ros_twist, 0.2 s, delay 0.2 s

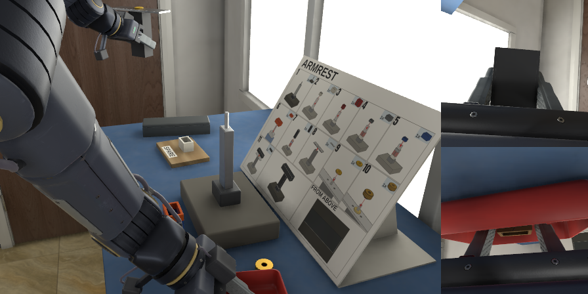R 534 -267 21, 67 -23 -71, 32 95 0, 53. L 516 550 244, 66 56 -50, -65 76 0, 49. Base. Camera 368 -645 467, 27 87 -42, 95 -30 0

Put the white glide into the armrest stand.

right_twist: {linear: {x: -0.022, y: 0.009, z: 0.025}, angular: {x: 0.00, y: 0.00, z: 0.00}}
right_gripper: {position: 0.058}
left_twist: {linear: {x: 0.000, y: 0.000, z: 0.000}, angular: {x: 0.00, y: 0.00, z: 0.00}}
left_gripper: {position: 0.039}
cmd_vel: {linear: {x: 0.000, y: 0.000}, angular: {z: 0.00}}
